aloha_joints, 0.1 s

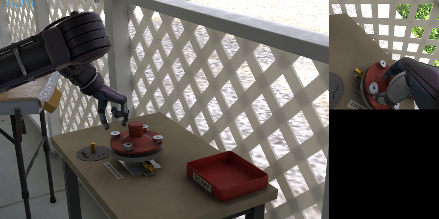R joints 121 44 -131 122 62 -76 105, 485 -204 110, -5 -10 -99, 90 -43 0, 20, tips 12 17 104, 13 62 105, 5 36 62, -8 34 56, -18 33 50. Torso joints 625. Base. Camera -300 -1114 613, 68 64 -36, 67 -74 -3
[2.111, 0.768, -2.294, 2.127, 1.081, -1.323, 1.828, 0.25, 0.012, 0.017, 0.104, 0.013, 0.062, 0.105, 0.005, 0.036, 0.062, -0.008, 0.034, 0.056, -0.018, 0.033, 0.050, 0.625, 0.000, 0.000, 0.000]

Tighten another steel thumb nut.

[2.214, 0.909, -2.292, 2.102, 1.127, -1.199, 1.524, 0.25, 0.012, 0.016, 0.105, 0.013, 0.062, 0.105, 0.005, 0.036, 0.062, -0.008, 0.034, 0.056, -0.018, 0.034, 0.049, 0.626, 0.000, 0.000, 0.000]
